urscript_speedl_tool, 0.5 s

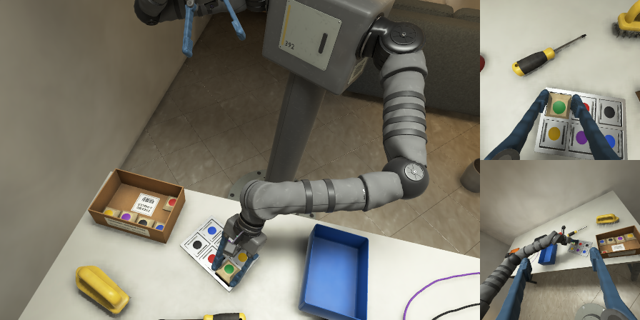R -36 404 675, 19 50 -85, -91 41 3, 124. L 21 822 276, -28 89 -37, -75 3 66, 48. Camera 853, 5 78 62, 100 -7 0

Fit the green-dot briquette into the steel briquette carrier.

speedl(in_tool([0.000, 0.000, 0.000, 0.00, 0.00, 0.00]), a=5) # right
rq_move(0) # right
speedl(in_tool([0.000, 0.000, 0.001, 0.00, 0.00, 0.00]), a=5) # left
rq_move(125) # left
